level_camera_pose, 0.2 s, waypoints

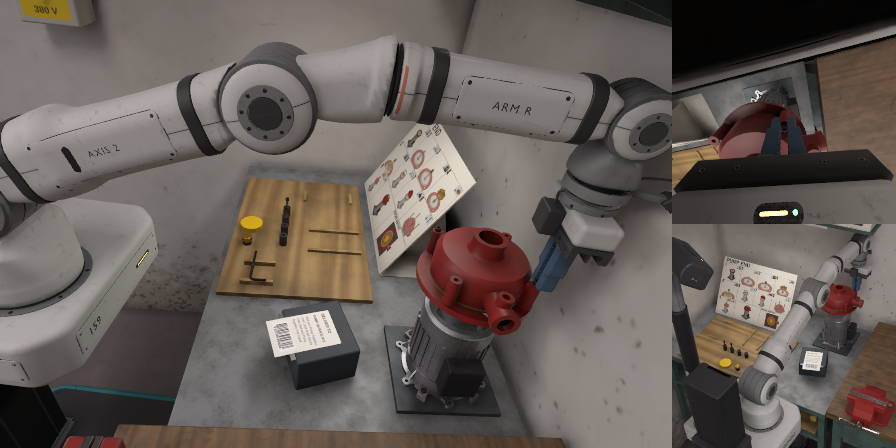R 320 347 404, 0 100 0, -12 0 -99, 8. Base. Camera 637, 6 58 81, 99 -11 0
R580587351500600500488500401008 B500500500

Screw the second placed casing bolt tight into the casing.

R580587350500600500447500415000
